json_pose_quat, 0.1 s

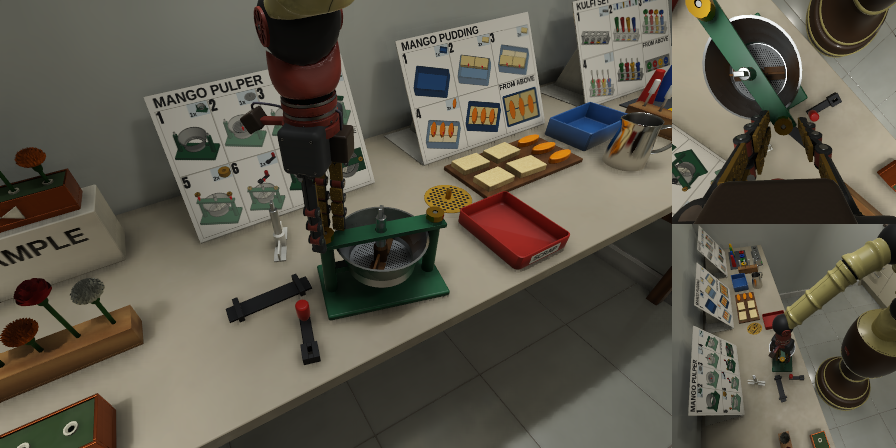R 644 59 151, 1 0 -100, -77 64 -1, 42. Base. Camera 256 168 506, 72 -24 -65, -37 -93 -7
{"arm": {"position": [0.644, 0.059, 0.151], "rotation": [0.003, -0.423, 0.906, -0.003], "gripper": 0.042}, "base": [0.000, 0.000, 0.000]}

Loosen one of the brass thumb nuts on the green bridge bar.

{"arm": {"position": [0.644, 0.060, 0.150], "gripper": 0.018}}
